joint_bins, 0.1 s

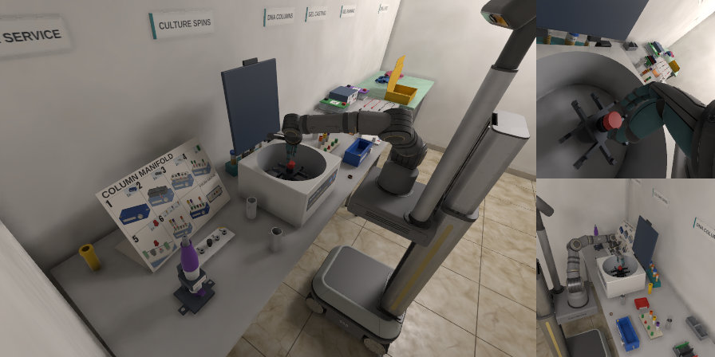R joints -83 48 -65 85 7 76 98, 449 203 955, 1 2 -100, 28 -96 -1, 47, tips 12 8 104, 18 68 106, 4 69 105. Torso joints 518. Base. Camera 23 1004 1517, 44 -67 -60, -81 -58 5

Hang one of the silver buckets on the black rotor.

129 130 132 118 127 128 123 161 128 128 128 128 128 128 128 128 128 128 128 128 128
